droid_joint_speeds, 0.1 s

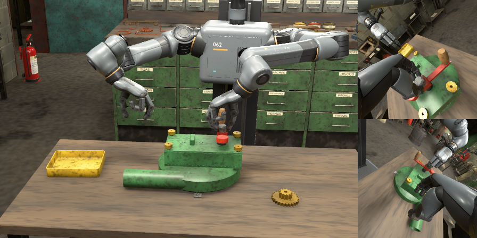R joints 54 60 -25 81 108 -100 -64, 590 -277 207, 0 0 -100, -12 99 0, 50, tips 17 13 123, 27 80 125, 6 80 124, -13 40 67. L joints 90 53 -78 93 124 -59 -43, 570 10 183, 0 1 -100, 6 100 1, 23, tips 15 -27 123, 25 -68 124, 6 -65 124, -13 -40 63. Torso joints 580. Base. Camera 1935 142 763, -91 -18 -38, -20 98 0

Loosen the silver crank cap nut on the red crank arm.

[0.01, 0.01, 0.00, 0.01, 0.01, -0.01, 0.01, 0.47, 0.000, 0.000, 0.000, 0.000, 0.000, 0.000, 0.000, 0.000, 0.000, 0.000, 0.000, 0.000, 0.85, 0.35, -1.19, 0.85, -0.93, 1.27, 2.40, 0.92, 0.000, 0.000, 0.000, 0.000, 0.000, 0.000, 0.000, 0.000, 0.000, 0.000, 0.000, 0.000, -0.006, 0.000, 0.000, 0.00]
